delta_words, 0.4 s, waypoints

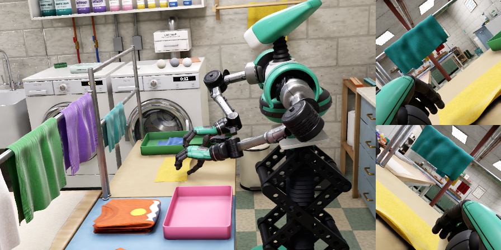R -34 635 1734, -57 82 -8, -81 -57 -12, 27, tips 15 25 124, 21 68 126, 4 68 125, -13 68 122, -27 70 110. L -58 632 1532, -56 81 19, 77 59 -25, 27, tips 15 -26 125, 21 -68 125, 4 -67 126, -13 -68 122, -28 -70 109. Base. Camera 675, -2 29 96, 100 8 0

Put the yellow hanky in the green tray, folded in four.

R left 15 up 63 away 2 tipaway 4 ccw 20 tipright 15 open 1t500501500i500500500m500499500r500500500l500500500 L left 5 up 48 away 1 tipnear 8 cw 21 tipright 13 open 1t499501500i500499500m500500500r500500500l500500500 B500500500
